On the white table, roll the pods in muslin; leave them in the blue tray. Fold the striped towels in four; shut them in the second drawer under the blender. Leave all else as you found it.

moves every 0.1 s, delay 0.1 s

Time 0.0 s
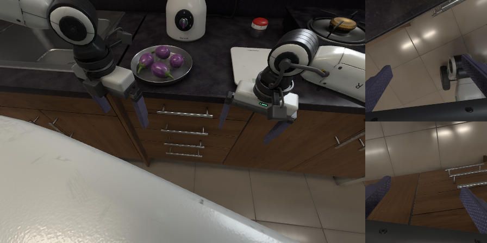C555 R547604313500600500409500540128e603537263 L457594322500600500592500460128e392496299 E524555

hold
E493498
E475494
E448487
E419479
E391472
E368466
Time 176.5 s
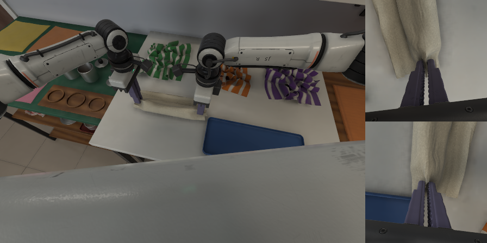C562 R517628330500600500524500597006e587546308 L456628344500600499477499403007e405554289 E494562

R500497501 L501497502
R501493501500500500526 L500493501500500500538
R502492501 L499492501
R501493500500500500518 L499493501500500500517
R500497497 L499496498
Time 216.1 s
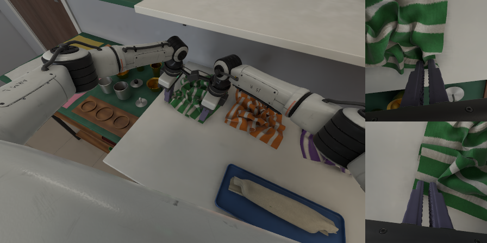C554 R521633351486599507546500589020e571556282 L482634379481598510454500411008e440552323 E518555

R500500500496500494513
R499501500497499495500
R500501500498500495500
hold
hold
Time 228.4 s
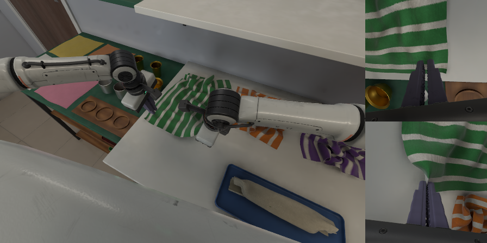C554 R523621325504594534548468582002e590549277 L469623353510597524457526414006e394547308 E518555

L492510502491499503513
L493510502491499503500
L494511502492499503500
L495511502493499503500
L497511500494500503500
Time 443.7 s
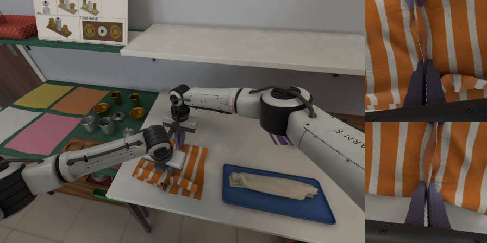C544 R497642354498600494405500531006e552552312 L488642327507597521595500469003e416573279 E490545

R500505500
hold
hold
L499505499
hold
hold
hold
hold
L499504499
hold
L499505499
hold
R500504500
hold
R500505500 L499504499
hold
hold
L499505499
hold
hold
hold
hold
hold
hold
L499504499
hold
L499505499
hold
hold
hold
hold
hold
L499504499
hold
L499505499
hold
hold
hold
hold
hold
L499504499
hold
L499505499
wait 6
L499504499
hold
hold
hold
R500504500
R500502500 L499503499
R500500500 L499501499
R500499501
R501497501 L499499499
R500493500 L499495498
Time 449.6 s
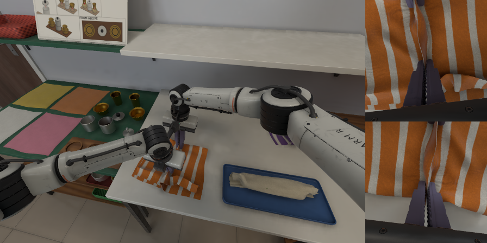C544 R497642354498600493405500530005e552551312 L488642326507597521595500469003e416573279 E490545

R500490499500501500495 L500491498
R500487497 L500487497
R500484497 L499484496
R499483496 L499483496
R499481496 L499482496
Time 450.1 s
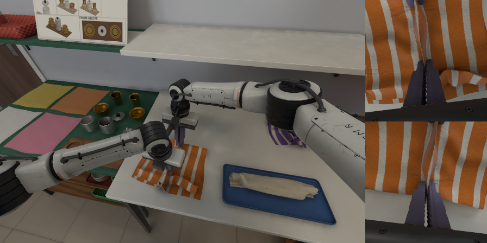C544 R497636353498600493405500531003e555548313 L488636325507597521595500469003e414571280 E490545

R500480496 L499480495
R499479495 L499478494
R498478494 L499478494
R499478494 L498478494
R498478493 L498479493
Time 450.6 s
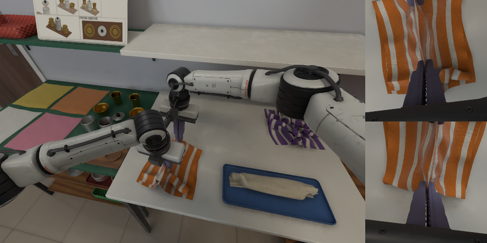C544 R496624350498600493405500531003e558541314 L487624322507597521595500469003e413567281 E490545

R498479493 L498479493
R498480494 L498480494
R498481494 L498482493e499489504
R498483494 L498483494
R499484494 L498484494
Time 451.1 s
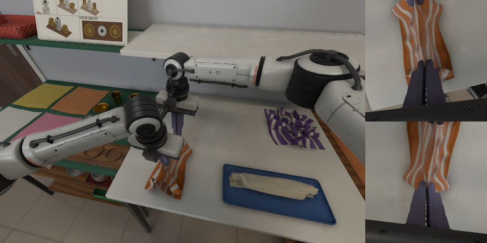C544 R495612347498600493405500531003e561535314 L486613319507597521595500469003e411561282 E490545

R499487495 L499486495
R499490496 L499490496
R499494498 L500495498
hold
L500500500
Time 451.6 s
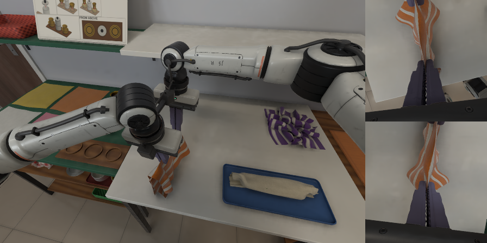C544 R494606344498600493405500531003e562531314 L485606316507597521595500469003e410559283 E490545

hold
hold
hold
hold
hold
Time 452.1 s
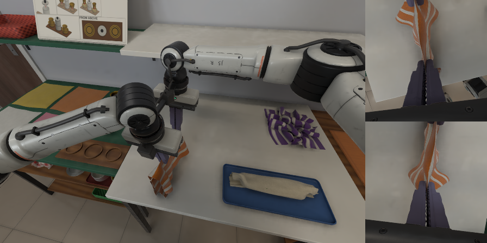C544 R494606344498600493405500531003e562531314 L485606316507598521595500469003e410559283 E490545

hold
hold
hold
hold
hold
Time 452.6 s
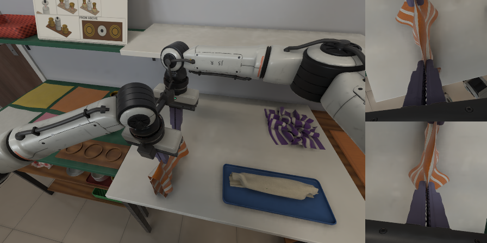C544 R494606344498600493405500531003e562531314 L485606316507598521595500469003e410559283 E490545

hold
B499500503
B497500510
B495500519
B492500529
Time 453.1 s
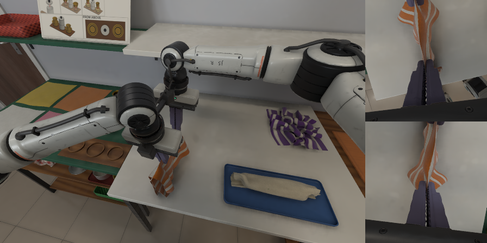C545 R494606344498600493405500531003e562531313 L485606316507598521595500469003e411559284 E490545

L499500499 B489500537
B487499545
R499499500 L499499499500499501500 B486499553
R499500500 B484499559
B482499564
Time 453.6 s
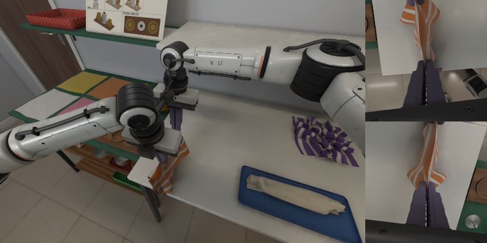C544 R494606344498600493405500531003e564531313 L485606316506598521595501470003e412558286 E490545

B481499570
R500499500501499501500 L500500499 B480499574
B479498576
R500500500500500500500 B478498578
B478498579
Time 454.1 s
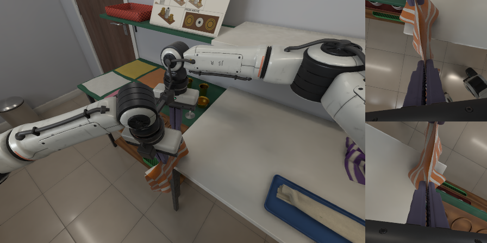C545 R494606344497600493405500531003e565531313 L485606316506598521595500470003e412558287 E490545

B478499578
B479499577
L500500500 B480498575
B481498571
B482499566
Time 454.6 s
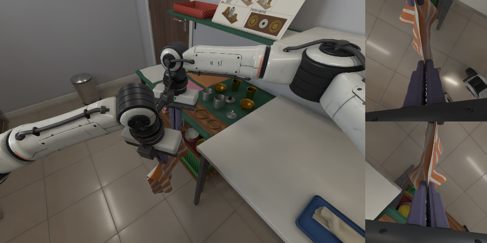C544 R494606344498600493405500531003e564531313 L485606316506598521595500470003e412558287 E490545

B483499561
B485499554
B487500547
R501500501 L501500500 B489500540
B491500532
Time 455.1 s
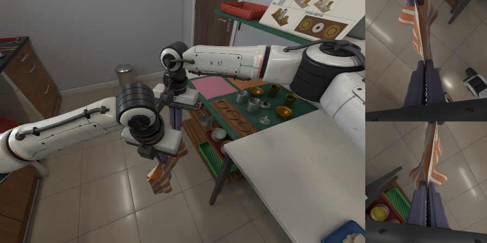C544 R494606344498600493405500531003e563531313 L485606316506598521595501470003e411558285 E490545

R501500500 B494500522
L501500500 B496500513
R502500501 B499500505
B501500504
B502500509
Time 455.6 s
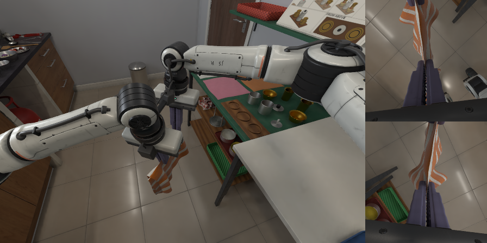C544 R494606344498600493405500531003e562531314 L485606316506598521595501470003e411558283 E490545

L500500500 B504500515
B505500521
R499500501 B506500528
L499500500 B507500534
R499500500 B509500539
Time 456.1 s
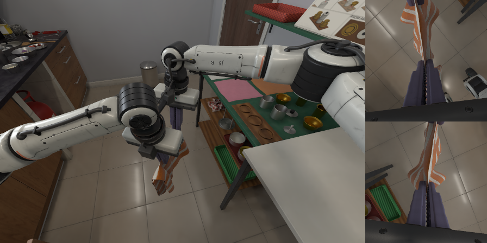C544 R494606344497600493405500531003e563531313 L485606316506598521595501470003e412558284 E490545

B510501544
B511501549
B513500554
B514500558
R500500500 B514501562
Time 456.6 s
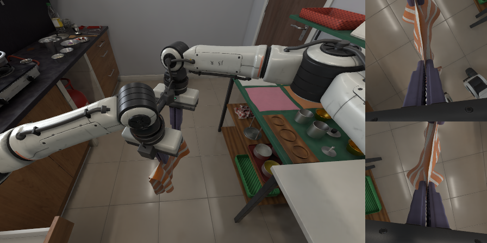C544 R494606344498600493405500531003e564531312 L485606316506598521595501470003e412558285 E490545

R499500500 B515501566
L499500499 B516501570
B517501573
B517502576
L499500500 B518502578
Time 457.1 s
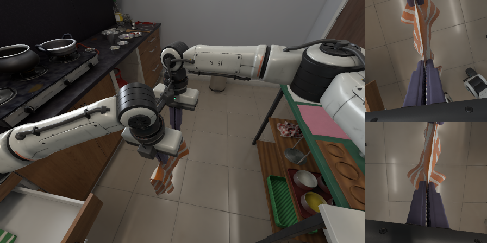C545 R494606344498600493405500531003e565531311 L485606316506598521595501470003e413558285 E490545

B518501580
B518501581
B519501582
B519501583
R499500500 B519502583
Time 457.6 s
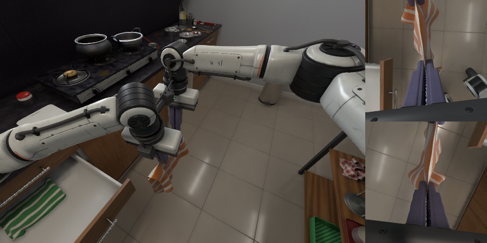C544 R494606344498600493405500531003e565531311 L485606316506598521595500470003e413558285 E490545

B519502582
B519501581
B518501580
B518501578
B517501575
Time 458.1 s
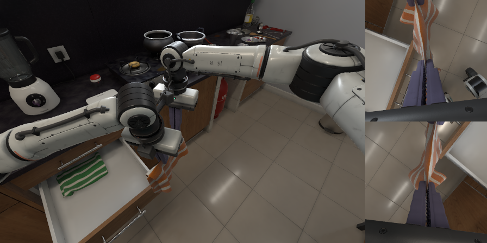C545 R494606344498600493405500531003e564531311 L485606316506598521595500470003e412558285 E490545

B517501573
B516502570
B515501567
B514501563
B514501559
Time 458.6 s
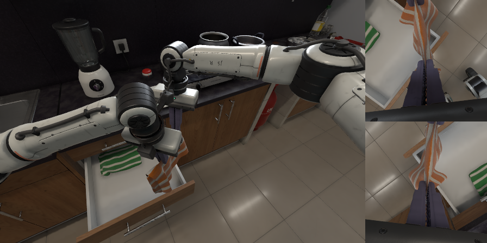C545 R494606344498600493405500531003e564531311 L485606316506598521595500470003e412558285 E490545

R501500500 B513501554
B511500550
B510500545
L501500499 B509500539
L501500500 B508500533
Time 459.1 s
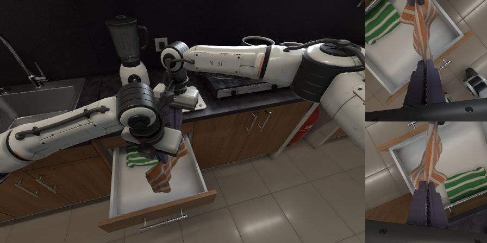C544 R494606344498600493405500531003e563531312 L485606316506598521595500470003e411558284 E490545

R501500500 B506500528
B505500523
B504500516
R501500501 L501500500 B503500510
hold
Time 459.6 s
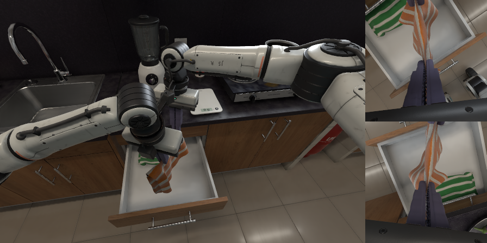C544 R494606344498600493405500531003e562531313 L485606316506598521595500470003e411558283 E490545

hold
hold
hold
R500500500
hold
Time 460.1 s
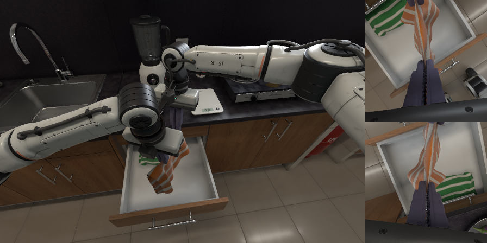C544 R494606344498600493405500531003e562531314 L485606316506598521595501470003e411558283 E490545

hold
hold
hold
hold
hold
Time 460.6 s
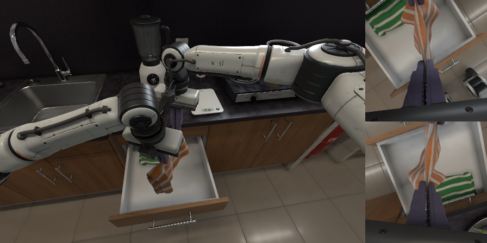C544 R494606344498600493405500531003e562531314 L485606316506598521595501470003e411558283 E490545

hold
hold
hold
hold
hold
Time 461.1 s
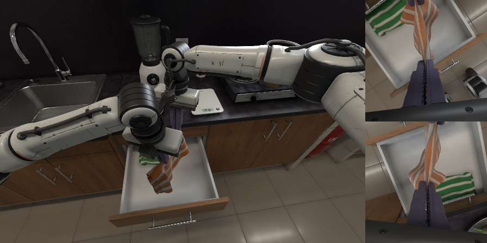C544 R494606344498600493405500531003e562531314 L485606316506598521595501470003e411558283 E490545

hold
hold
hold
hold
hold
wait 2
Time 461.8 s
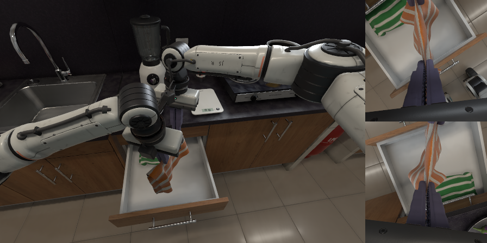C544 R494606344498600493405500531003e562531314 L485606316506598521595501470003e411558283 E490545

R500501500 L500501500
R500505500e500505500 L500505500e500505500
R500512500e500512500 L500512500e500512500
R500519500e500518500 L500519500e500518500
R500524500e500522500 L500524500e500522499
R500524500e500522500 L500524500e500522499
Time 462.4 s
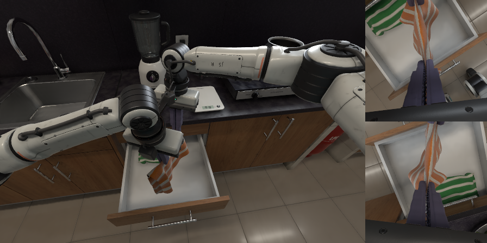C544 R494607344498600493405500531003e562531314 L485607316506598521595501470003e411558283 E490545

R500520500e500520500 L500520500e500520500
R500519500e500519500 L499519500e500520500
R500519500e500519500 L500519500e500520500
R500519500e500519500 L500519500e500519500
R500518500e500519500 L500518500e500518500
